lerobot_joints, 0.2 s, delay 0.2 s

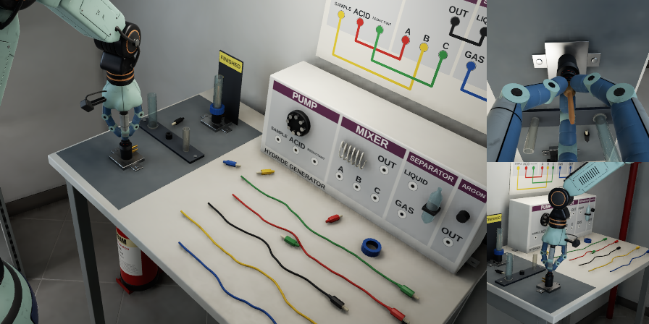R joints -32 13 113 -5 45 -38, 352 237 945, 1 5 -100, 29 95 5, 6, tips 0 -9 146, 10 6 146, -11 6 146. Torso joints 228. Base. Camera 19 -720 1641, 47 64 -61, 84 -53 8
{"j1.pos": -32.2, "j2.pos": 12.5, "j3.pos": 112.8, "j4.pos": -4.7, "j5.pos": 44.5, "j6.pos": -37.9, "grip.pos": 4, "thumb_x.pos": 0.0, "thumb_y.pos": -9.0, "thumb_z.pos": 145.9, "index_x.pos": 10.3, "index_y.pos": 5.8, "index_z.pos": 146.3, "middle_x.pos": -10.5, "middle_y.pos": 5.6, "middle_z.pos": 146.3, "t1.pos": 227.7, "forward.pos": 0.0, "left.pos": 0.0, "turn_left.pos": 0.0}

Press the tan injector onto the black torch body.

{"j1.pos": -32.1, "j2.pos": 13.7, "j3.pos": 113.6, "j4.pos": -4.9, "j5.pos": 42.2, "j6.pos": -37.7, "grip.pos": 10, "thumb_x.pos": 0.0, "thumb_y.pos": 10.7, "thumb_z.pos": 133.7, "index_x.pos": -15.0, "index_y.pos": -8.9, "index_z.pos": 127.0, "middle_x.pos": 15.6, "middle_y.pos": -7.5, "middle_z.pos": 127.1, "t1.pos": 227.6, "forward.pos": 0.0, "left.pos": 0.0, "turn_left.pos": 0.0}
